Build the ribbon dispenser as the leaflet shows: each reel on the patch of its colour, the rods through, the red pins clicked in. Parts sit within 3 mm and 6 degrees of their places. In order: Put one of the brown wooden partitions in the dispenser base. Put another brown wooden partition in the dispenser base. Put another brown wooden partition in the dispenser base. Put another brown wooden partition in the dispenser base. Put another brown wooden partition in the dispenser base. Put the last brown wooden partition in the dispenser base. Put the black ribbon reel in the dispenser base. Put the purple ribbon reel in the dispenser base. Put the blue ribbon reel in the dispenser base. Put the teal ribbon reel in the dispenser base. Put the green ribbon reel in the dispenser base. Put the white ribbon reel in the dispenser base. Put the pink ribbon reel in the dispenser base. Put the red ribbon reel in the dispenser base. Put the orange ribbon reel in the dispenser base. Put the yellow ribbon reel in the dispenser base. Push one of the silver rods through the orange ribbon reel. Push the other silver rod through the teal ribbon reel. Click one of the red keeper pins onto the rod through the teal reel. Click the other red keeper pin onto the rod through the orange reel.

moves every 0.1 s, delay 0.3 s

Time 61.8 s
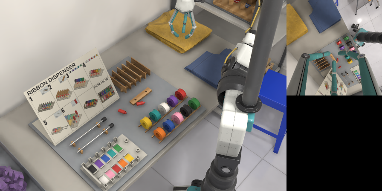C548 R542758578500600500472500404032t500478700i520511699m481511699e631685566

R499499498500500501500t500501499
R493499498497498504500i499500500m501500500e503516515
R485499498493497508500e504526523
R473499498489494515500e505539532
R463499499485492521500
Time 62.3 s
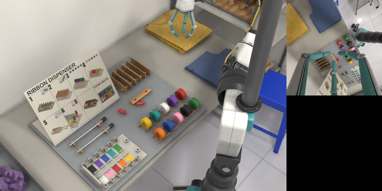C548 R542758579500600500473500404031t500478699i519511699m481511699e631685567

R456499497484491525500
R453499497483491527500
R451500496483492528500
R449500495484492528500
R448500493485493528500
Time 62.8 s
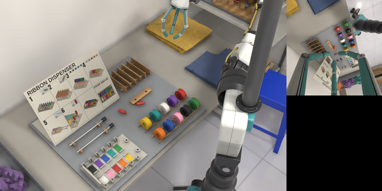C548 R527758577476595481485477404030t500479699i519511699m481511699e632700579

R448500492486494528500
R448499491486496528500
R448499489487498527500
R445498487487499527500
R440497485486500527500
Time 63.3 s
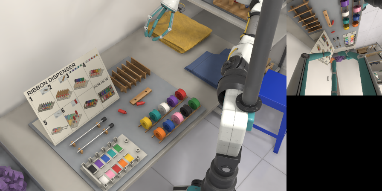C548 R503757574445571456510453412030t500479699i519511699m481511699e629725592

R434495482485502527500
R429493480485504527500
R427490480485508524500
R427486482485511521500
R432482489486516516500
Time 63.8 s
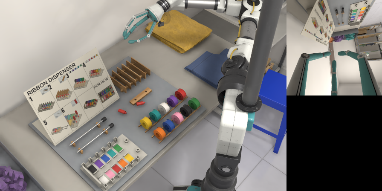C548 R476754567425534444532444423030t500479699i519511699m481511699e621741598

R440479497487519512500
R455478509489522506500
R470480519491524501500
R486488533492527495500
R500499544493528490500e513483500
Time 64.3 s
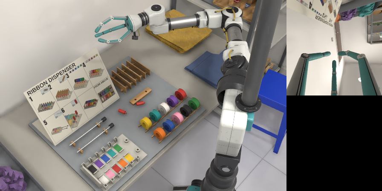C548 R446746563410502456534438429030t500479699i519511699m481511699e602756602

R513514548495526485500
R522529544498521481500
R527539537499515478500
R528543531500510477500
R528545527500507476500
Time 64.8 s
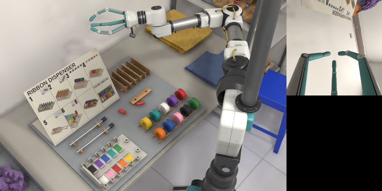C548 R442746582401510491500429429030t500479699i519511699m481511699e601753603

R528547524501506475500
R530551524501504473500
R532555523501503470500
R533559524500502469500
R533560523500501468500
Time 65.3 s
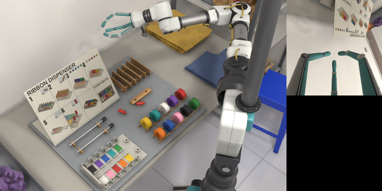C548 R454767597409542504467435431030t500479699i519511699m481511699e610749601

R532561522500500467500
R532561522499499467500
R531562522499498467500
R531562522499498468500
R529558519499498470500e465508503
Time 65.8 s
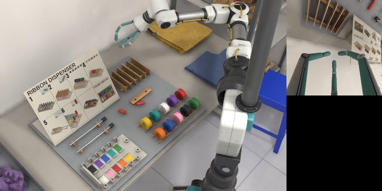C548 R469795607437577506441457432030t500479699i519511699m481511699e607750602

R526554517499498472500e467510501
R524549516499498475500e466511500
R522546515498498477500e466514499
R519539513498498480500e470513498
R514529509499498485500e475510498
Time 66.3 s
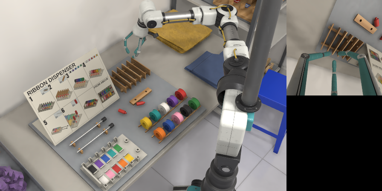C548 R484822616476597502430484430030t500479699i519511699m481511699e595753603

R509516505500499491500e483504499
Re493503499
hold
hold
R500499498
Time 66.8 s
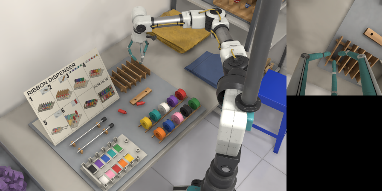C548 R492837621499600500430499428030t500479699i519511699m481511699e583758602

hold
R501503499
R503511500
R505518501500501500500
R505520502
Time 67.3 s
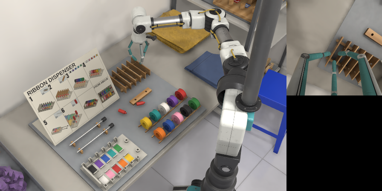C548 R492837621500600500430500428030t500479699i519511699m481511699e583758602

R504515501
hold
R501502499
hold
hold
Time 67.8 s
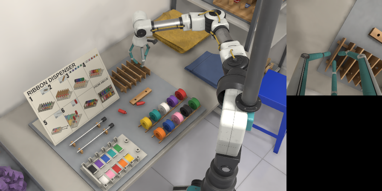C548 R493844622500600500430500429030t500479699i519511699m481511699e583760602

hold
Rt500503501i495497500m505497500
hold
Rt500504501
Rt500506500
Rt500506500
Rt500507499
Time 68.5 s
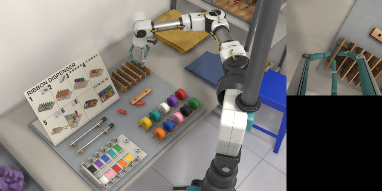C548 R493845622500600500430500429023t500481700i515509699m485508699e583760602

Rt500507499
Rt500507499
Rt500505499
Rt500508498
Rt500508498i499498501m501498501
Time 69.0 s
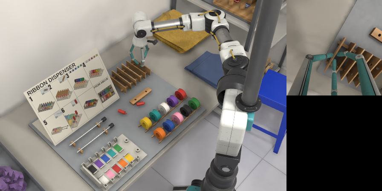C548 R493845622500600500430500429014t500491699i514508699m486508699e583760602

Rt500509498i499496501m501497501
Rt500508497i499493500m501494500
Ri499491499m501492499
R501492499t500506497i499490498m502491498
R501478499
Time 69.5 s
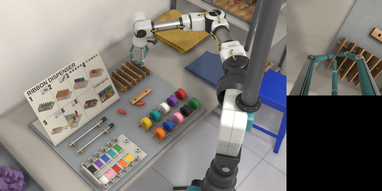C548 R493844622500600500430500429012t500496699i514510701m486510701e583760602

R501469489
R500468472
R500477453
R499485439
R500491432e498499500
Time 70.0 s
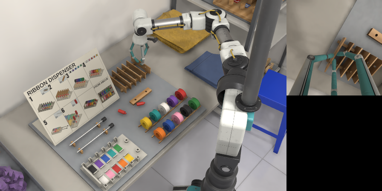C548 R493839622500600500430500429012t500493700i514506700m487507700e584759602

R499493429e495499500
R498494428e492499500
R497495428
R495495429
R493496429
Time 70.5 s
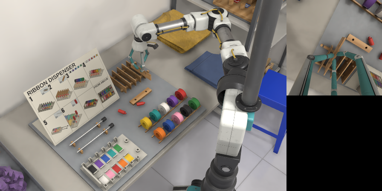C548 R493833598500600501430500429012t500493700i514506700m487507700e585757603

R490496430
R487496430
R485496430
R482496431e452508486
R479497431e448507482
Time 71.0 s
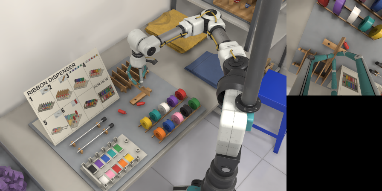C548 R490832568500600501430500429012t500493700i514506700m487507700e576759601

R477497433
R475497433
R474497434499500500500
R473497434
R473497434
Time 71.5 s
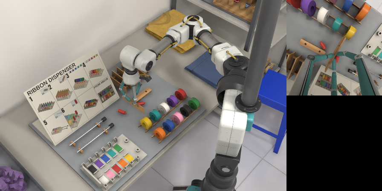C548 R482831539500600500430500429012t500493700i514506700m487507700e554763595

R473497434e449503460
R474497434e451501457
R473496434e453500454
R473496434e456501451
R473497435e459500449
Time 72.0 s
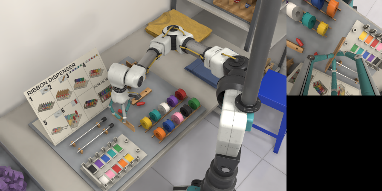C548 R471830511500600500430500429012t500493700i514506700m487507700e531766580

R473497435
R473497435
R473497434
R473498434
R473501435
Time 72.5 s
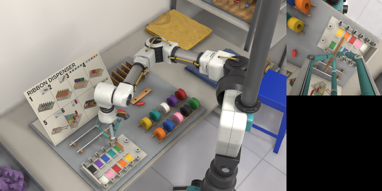C548 R459829484501600500430500429012t500493700i514506700m487507700e511766558

R474506442
R477513455
R483514471
R491510486
hold
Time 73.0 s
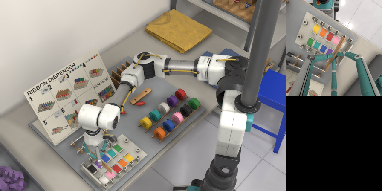C548 R447829456501600500430500429012t500493700i514506700m487507700e499765531

hold
hold
hold
hold
R501499500
